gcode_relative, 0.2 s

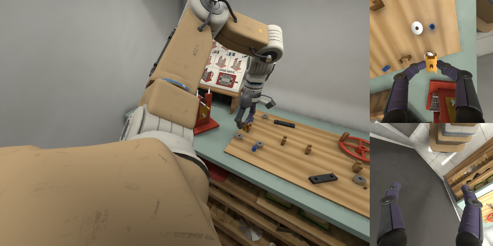R 347 -215 298, 0 0 -100, 0 100 0, 126, tips 0 -74 146, 0 74 147. L 362 555 95, 0 0 -100, -88 -47 0, 17, tips 0 17 146, 0 -16 146. Base. Head 80 36. Camera 47 88 479, 14 79 -59, 99 -17 0

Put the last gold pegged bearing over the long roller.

T2 G91 G1 X-3.2 Y-6.7 Z15.9 A-0.1 B0.1 C-5.8 S2.2
